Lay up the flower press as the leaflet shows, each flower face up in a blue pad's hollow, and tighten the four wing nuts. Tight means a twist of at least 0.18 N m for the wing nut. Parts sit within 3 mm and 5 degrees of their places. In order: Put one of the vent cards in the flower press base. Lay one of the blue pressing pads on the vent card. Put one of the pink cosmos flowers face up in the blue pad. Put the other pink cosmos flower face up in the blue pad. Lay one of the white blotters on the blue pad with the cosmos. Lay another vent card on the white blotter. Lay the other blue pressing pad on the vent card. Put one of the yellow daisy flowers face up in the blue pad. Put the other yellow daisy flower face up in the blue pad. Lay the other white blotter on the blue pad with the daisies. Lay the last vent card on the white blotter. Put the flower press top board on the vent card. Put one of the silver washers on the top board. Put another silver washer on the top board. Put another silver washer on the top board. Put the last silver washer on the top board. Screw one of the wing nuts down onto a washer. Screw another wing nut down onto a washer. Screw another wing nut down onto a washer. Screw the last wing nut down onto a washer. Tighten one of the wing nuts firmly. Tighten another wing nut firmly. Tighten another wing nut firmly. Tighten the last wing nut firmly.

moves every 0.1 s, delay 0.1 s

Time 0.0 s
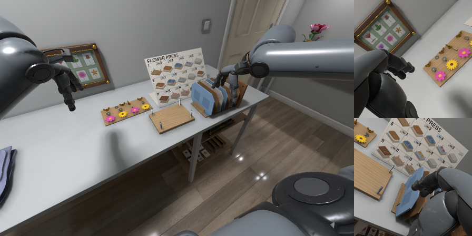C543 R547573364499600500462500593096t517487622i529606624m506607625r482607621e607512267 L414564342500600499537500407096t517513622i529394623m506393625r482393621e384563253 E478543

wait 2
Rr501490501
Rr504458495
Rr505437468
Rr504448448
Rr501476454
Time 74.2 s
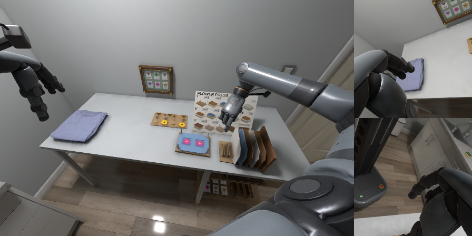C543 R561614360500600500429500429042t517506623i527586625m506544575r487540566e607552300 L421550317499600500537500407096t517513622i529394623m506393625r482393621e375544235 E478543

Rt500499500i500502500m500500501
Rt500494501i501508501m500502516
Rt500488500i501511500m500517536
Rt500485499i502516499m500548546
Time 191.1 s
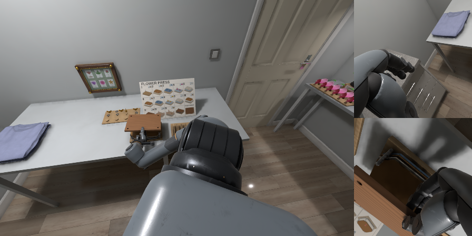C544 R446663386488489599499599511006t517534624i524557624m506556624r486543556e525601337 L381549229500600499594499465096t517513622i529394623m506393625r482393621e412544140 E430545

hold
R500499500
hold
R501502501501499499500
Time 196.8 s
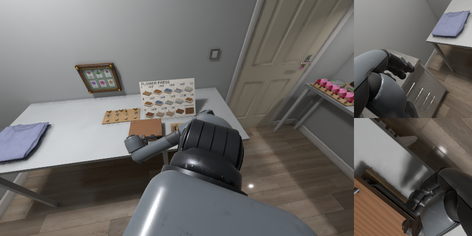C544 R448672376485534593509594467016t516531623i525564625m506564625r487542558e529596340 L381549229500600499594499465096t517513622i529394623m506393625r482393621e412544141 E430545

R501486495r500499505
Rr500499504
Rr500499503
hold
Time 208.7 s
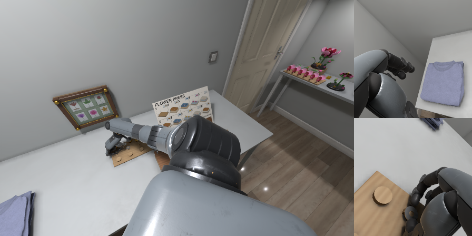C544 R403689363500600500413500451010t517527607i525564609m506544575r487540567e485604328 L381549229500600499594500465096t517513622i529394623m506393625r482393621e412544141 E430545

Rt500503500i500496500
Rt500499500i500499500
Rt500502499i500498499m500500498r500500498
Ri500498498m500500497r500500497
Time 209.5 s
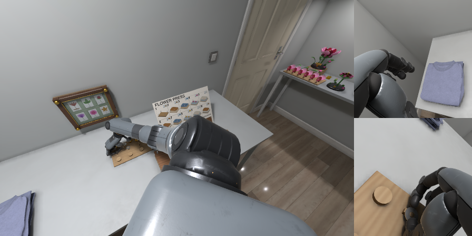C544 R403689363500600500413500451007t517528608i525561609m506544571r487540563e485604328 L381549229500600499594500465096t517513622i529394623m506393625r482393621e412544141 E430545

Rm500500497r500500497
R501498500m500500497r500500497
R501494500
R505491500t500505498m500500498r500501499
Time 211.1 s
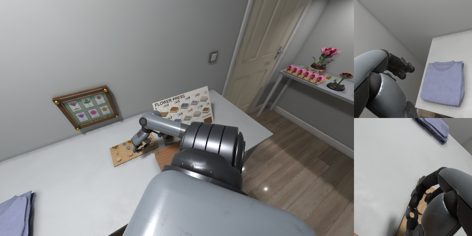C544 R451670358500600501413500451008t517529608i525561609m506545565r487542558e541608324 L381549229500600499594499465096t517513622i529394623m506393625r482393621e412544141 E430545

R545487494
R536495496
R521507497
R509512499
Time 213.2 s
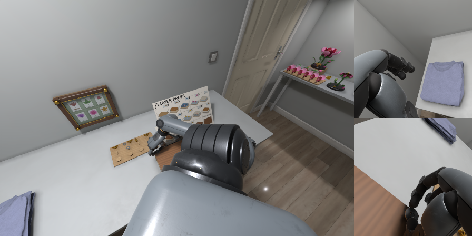C544 R470675355500600500413500451008t517529608i525561609m506545565r487542558e556604317 L381549229500600499594500465096t517513622i529394623m506393625r482393621e412544141 E430545

R500504500
R501505500
R501506500
R500505500t502504499
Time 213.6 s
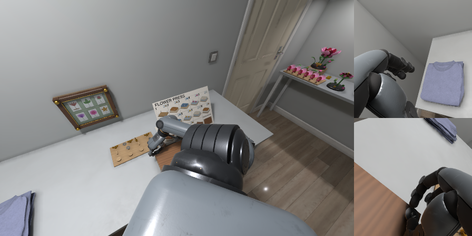C544 R470677355500600500413500451008t517529608i525561609m506545565r487542558e556605317 L381549229500600499594500465096t517513622i529394623m506393625r482393621e412544141 E430545

hold
hold
hold
Rt501502499i500498499
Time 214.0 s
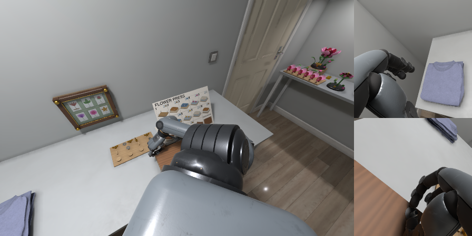C544 R470678355500600500413500451008t517529608i525561609m506545565r487542558e555605317 L381549229500600499594500465096t517513622i529394623m506393625r482393621e412544141 E430545

Rt499500500i500499500
Rt500499500i500501500
Rt500498500i500502500
Rt500497500i500503500
Rt500493501i501509500m500499504r500499504
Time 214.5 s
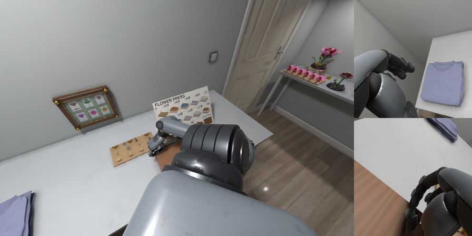C544 R470678355500600500413500451009t517528608i525562609m506545565r487542558e555605317 L381549229500600499594500465096t517513622i529394623m506393625r482393621e412544141 E430545

Rt500494500i501509500m500499507r500498506
Rm500499507r500498506
Rt500499499m500500505r500499505
Rm500500503
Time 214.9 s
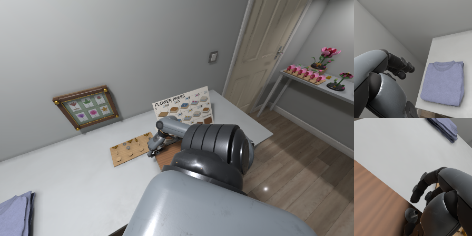C544 R470678355500600500413500451019t517521608i526571609m506544571r487540563e555605317 L381549229500600499594500465096t517513622i529394623m506393625r482393621e412544141 E430545

R500495500m500500502
R500487500r500500501
R500482500m500500501
R500480500
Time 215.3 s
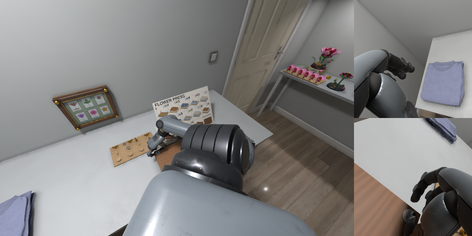C544 R470675355500600500413500451020t517521608i526571610m506544574r487540566e556604317 L381549229500600499594499465096t517513622i529394623m506393625r482393621e412544141 E430545

R501485500
R501493500
hold
hold
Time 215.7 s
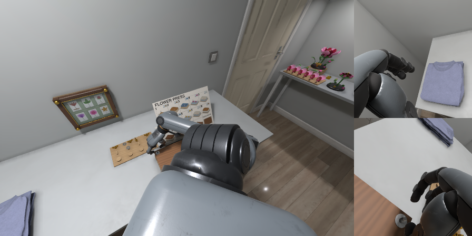C544 R470669355500600500413500451020t517521608i526571610m506544575r487540567e558602317 L381549229500600499594500465096t517513622i529394623m506393625r482393621e412544141 E430545

hold
hold
R491497502
R480494506
R469491511
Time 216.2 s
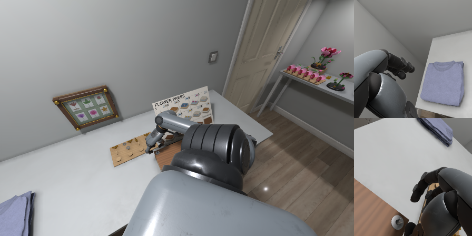C544 R467668356500600500413500451020t517521608i526571610m506544575r487540567e557603318 L381549229500600499594500465096t517513622i529394623m506393625r482393621e412544141 E430545

R460490514
R456492515
R455495515
R455499515
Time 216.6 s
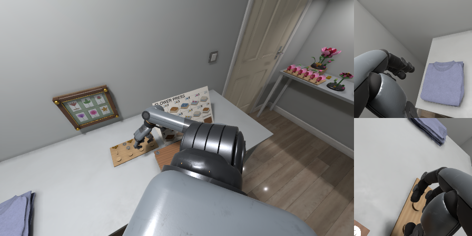C544 R450664362500600500413500451020t517521608i526571610m506544575r487540567e544605326 L381549229500600499594500465096t517513622i529394623m506393625r482393621e412544141 E430545

R455504514
R457513514
R459520513
R463526512
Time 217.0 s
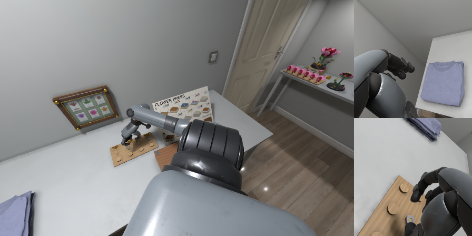C544 R430668368500600500413500451020t517521608i526571610m506544575r487540567e524606333 L381549229500600499594500465096t517513622i529394623m506393625r482393621e412544141 E430545

R469530510
R481528506
R492523502
R498513500
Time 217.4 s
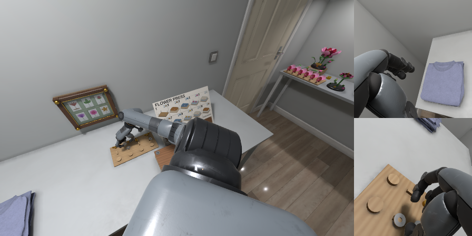C544 R419680372500600500413500451020t517521608i526571610m506544575r487540567e505606334 L381549229500600499594500465096t517513622i529394623m506393625r482393621e413544140 E430545

hold
hold
hold
R500506500
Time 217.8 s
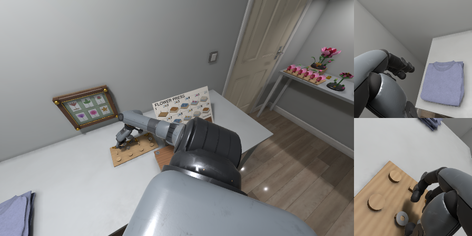C544 R419682372500600500413500451020t517521608i526571610m506544575r487540567e502606333 L381549229500600499594500465096t517513622i529394623m506393625r482393621e412544141 E430545

R500512500
R500513499
R500511499
R499510500
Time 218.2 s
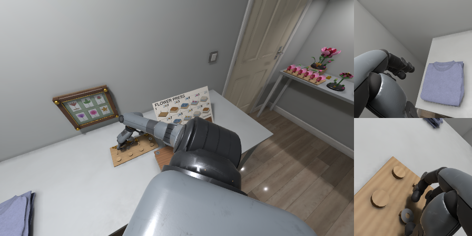C544 R419687372500600500413500451020t517521608i526571610m506544575r487540567e500606332 L381549229500600499594499465096t517513622i529394623m506393625r482393621e412544141 E430545

R500508500
R500505500
hold
hold
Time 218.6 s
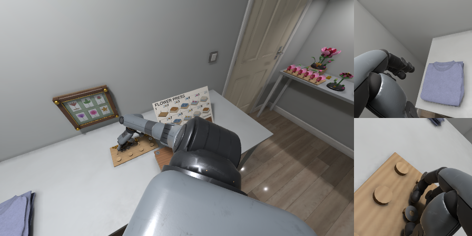C544 R419690372500600500413500451020t517521608i526571610m506544575r487540567e497606332 L381549229500600499594500465096t517513622i529394623m506393625r482393621e412544141 E430545

Rt500503500i500497499
Rt500505500i499494499
hold
Ri499495500
Ri499495500
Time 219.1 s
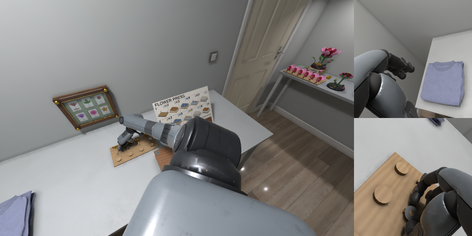C544 R418690372500600500413500451013t517525608i526567609m506544575r487540567e497606332 L381549229500600499594500465096t517513622i529394623m506393625r482393621e412544141 E430545

Rt500501500
Rt500502500i499495500
Rt500504500i499495500
Rt500502500i500498500
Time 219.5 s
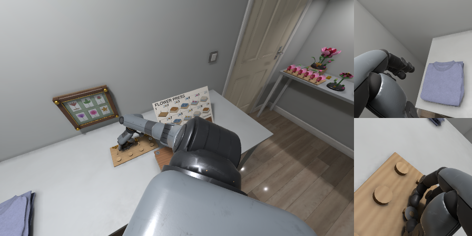C544 R419690372500600500413500451009t517527608i525561609m506544575r487540567e497606332 L381549229500600499594500465096t517513622i529394623m506393625r482393621e412544141 E430545

Rt501501499i500499499m500500499
Rt501503498i500498498m500500497r500500497
hold
Rt501504499i500496499m500500497r500500497
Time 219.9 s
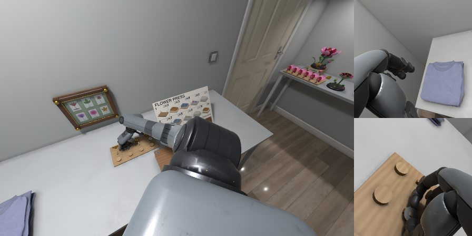C544 R419690372500600500413500451007t517528607i525560609m506544574r487540566e497606332 L381549229500600499594500465096t517513622i529394623m506393625r482393621e412544141 E430545

Rm500500497r500500497
Rm500500497r500500497
R500500500m500500497r500500497
R501496500
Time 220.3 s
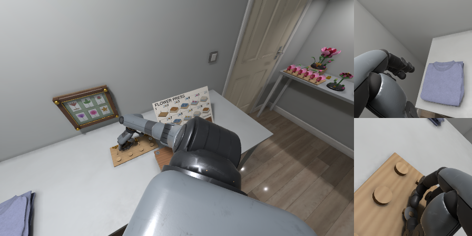C544 R418689372500600500413500451007t517529608i525560609m506544570r487540562e497606332 L381549229500600499594500465096t517513622i529394623m506393625r482393621e412544141 E430545

R502492500m500500497r500501498
R506486501500501500500
R511481501500502500500
R519472501500504501500i500496498m500501499r500501499
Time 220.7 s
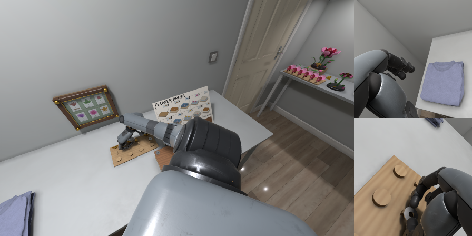C544 R420686372500600500413500451007t517529608i525560609m506544566r487541559e501606332 L381549229500600499594499465096t517513622i529394623m506393625r482393621e412544140 E430545

R527466501500505500500
R533463502500506500500
R535464502499506500500
R539468502499506500500
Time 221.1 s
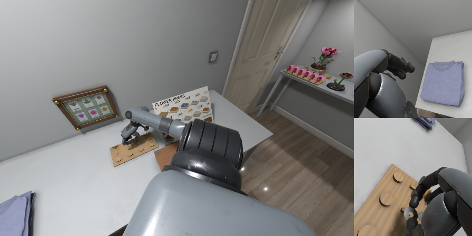C544 R431672373500600501409500458007t517529608i525560609m506545565r487542558e520607333 L381549229500600499594499465096t517513622i529394623m506393625r482393621e412544141 E430545

R542474503500507500500
R545481503500507500500
R548488503499507500500
R550494503499507500500e536496481
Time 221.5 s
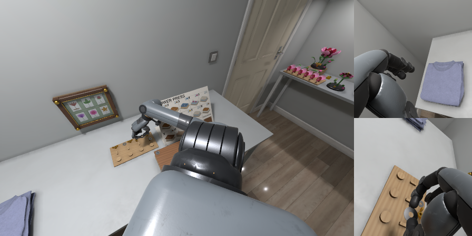C544 R449660374500600501406500467007t517529608i525560609m506545565r487542558e540603330 L381549229500600499594499465096t517513622i529394623m506393625r482393621e412544141 E430545

R550498503499507500500
R550500503499508499500
R550501503500508499500
R549502503500507500500
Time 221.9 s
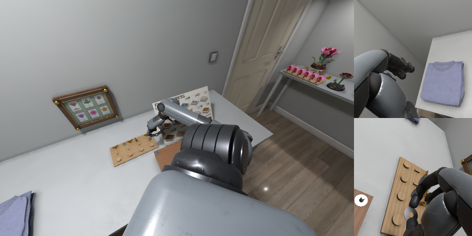C544 R471659375500600500402500478007t517529608i525560609m506545565r487542558e556601321 L381549229500600499594499465096t517513622i529394623m506393625r482393621e412544141 E430545

R549503503500507500500
R550505503500508500500
R549507503500508500500
R548510503500508499500
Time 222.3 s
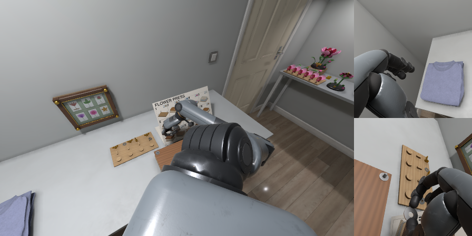C544 R493660377499600500401499490007t517529608i525560609m506545565r487542558e567598311 L381549229500600499594499465096t517513622i529394623m506393625r482393621e412544141 E430545

R544513502499508499500
R530517502499506500500
R514519501500503500500
R504512500
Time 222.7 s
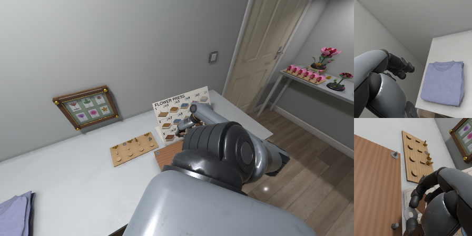C544 R511666378499600500400499501007t517529608i525560609m506545565r487542558e571597303 L381549229500600499594500465096t517513622i529394623m506393625r482393621e412544141 E430545

R501504500
hold
hold
R501505498
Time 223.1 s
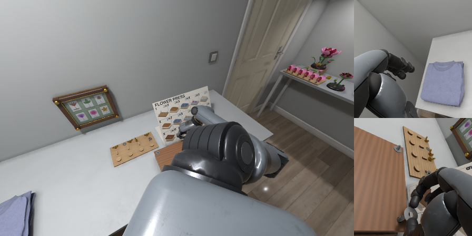C544 R512669378500600500400500502007t517529608i525560609m506545565r487542558e571598303 L381549229500600499594499465096t517513622i529394623m506393625r482393621e412544140 E430545

R501510497
R500511498
R499508500
R499505501
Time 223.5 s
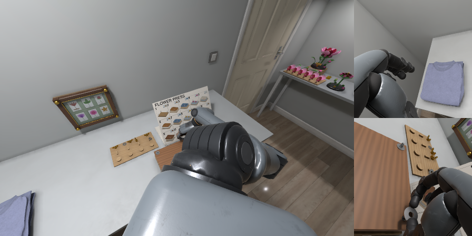C544 R513672377500600500400500502007t517529608i525560609m506545565r487542558e570599302 L381549229500600499594500465096t517513622i529394623m506393625r482393621e412544141 E430545

hold
hold
hold
R500500500
R499502501
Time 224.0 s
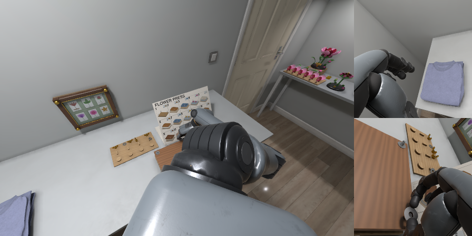C544 R512674377500600500400500502007t517529608i525560609m506545565r487542558e570599303 L381549229500600499594500465096t517513622i529394623m506393625r482393621e412544141 E430545

R498503501
R499503501
R500503501
R500504500
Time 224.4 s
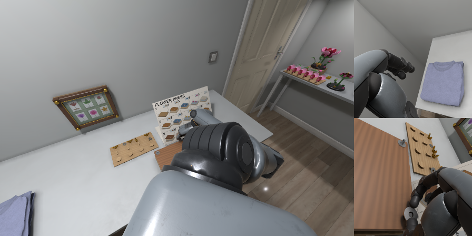C544 R512675378500600500400500502007t517529608i525560609m506545565r487542558e569600303 L381549229500600499594500465096t517513622i529394623m506393625r482393621e412544141 E430545

R500506499
R500507499
R500504500
hold
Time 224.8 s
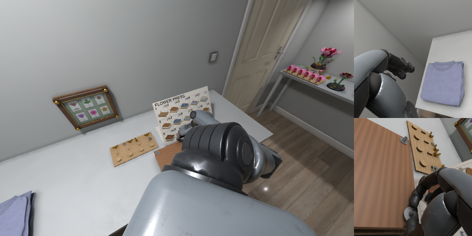C544 R512677377500600500400500502007t517529608i525560609m506545565r487542558e568601303 L381549229500600499594500465096t517513622i529394623m506393625r482393621e412544141 E430545

hold
Rt500502499i500497498
Rt500501500i500499500
Rt500499500i500501500
Rt500498500i500502500
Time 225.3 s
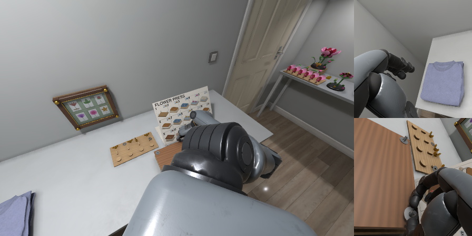C544 R512678378500600500400500502007t517529608i525560609m506545565r487542558e568601303 L381549229500600499594500465096t517513622i529394623m506393625r482393621e412544141 E430545

Rt500497500i500503500
Rt500496500i500506500m500500501r500500501
Rt500492501i501510500m500499505r500499504
Rt500495500i501508500m500499507r500499505
